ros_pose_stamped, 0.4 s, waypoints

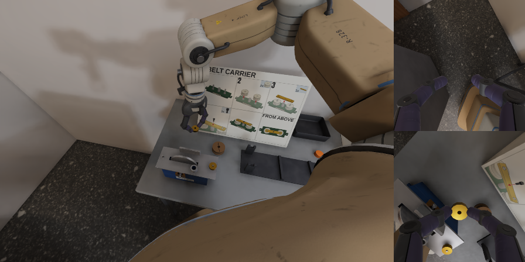R 403 -202 987, 0 0 -100, 13 -99 0, 21, tips 0 -19 146, 0 19 146. L 350 431 1021, 32 14 -94, 41 -91 0, 36, tips 0 27 146, 0 -26 146. Base. Head -29 53. Camera 83 -35 1439, 53 -29 -80, -48 -88 0
right_pose: {position: {x: 0.4030, y: -0.2024, z: 0.9869}, orientation: {x: -0.998, y: -0.067, z: -0.001, w: 0.001}}
right_gripper: {position: 0.0211}
right_thumb: {thumb_x: 0.0000, thumb_y: -0.0190, thumb_z: 0.1460}
right_index: {index_x: 0.0000, index_y: 0.0187, index_z: 0.1459}
left_pose: {position: {x: 0.3502, y: 0.4315, z: 1.0208}, orientation: {x: -0.962, y: -0.208, z: -0.172, w: 0.036}}
left_gripper: {position: 0.0365}
left_thumb: {thumb_x: 0.0000, thumb_y: 0.0268, thumb_z: 0.1460}
left_index: {index_x: 0.0000, index_y: -0.0263, index_z: 0.1464}
base: {forward: 0.0000, left: 0.0000, turn_left: 0.000}
head: {pan: -0.499, tilt: 0.920}

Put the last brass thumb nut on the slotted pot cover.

right_pose: {position: {x: 0.3889, y: -0.0911, z: 0.9822}, orientation: {x: -0.972, y: -0.233, z: -0.001, w: 0.002}}
right_gripper: {position: 0.0064}
right_thumb: {thumb_x: 0.0000, thumb_y: -0.0102, thumb_z: 0.1425}
right_index: {index_x: 0.0000, index_y: 0.0052, index_z: 0.1410}
left_pose: {position: {x: 0.3501, y: 0.4324, z: 1.0203}, orientation: {x: -0.962, y: -0.208, z: -0.172, w: 0.036}}
left_index: {index_x: 0.0000, index_y: -0.0264, index_z: 0.1463}
